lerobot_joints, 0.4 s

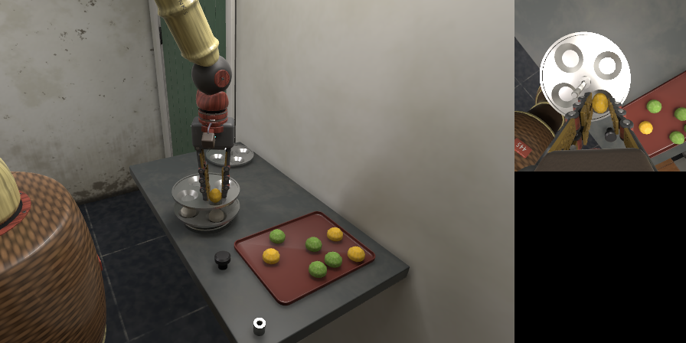R joints 4 10 39 104 0 26 -54, 488 -33 878, 0 0 -100, 77 -64 0, 30. Torso joints 244. Base. Camera 87 -620 1323, 59 64 -49, 75 -66 4
{"j1.pos": 4.1, "j2.pos": 9.9, "j3.pos": 39.5, "j4.pos": 104.3, "j5.pos": -0.3, "j6.pos": 26.2, "j7.pos": -54.1, "grip.pos": 23, "t1.pos": 243.7, "forward.pos": 0.0, "left.pos": 0.0, "turn_left.pos": 0.0}

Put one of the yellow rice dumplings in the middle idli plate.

{"j1.pos": 4.3, "j2.pos": 10.5, "j3.pos": 39.8, "j4.pos": 104.0, "j5.pos": -0.4, "j6.pos": 25.7, "j7.pos": -54.2, "grip.pos": 34, "t1.pos": 243.7, "forward.pos": 0.2, "left.pos": 0.2, "turn_left.pos": 0.0}
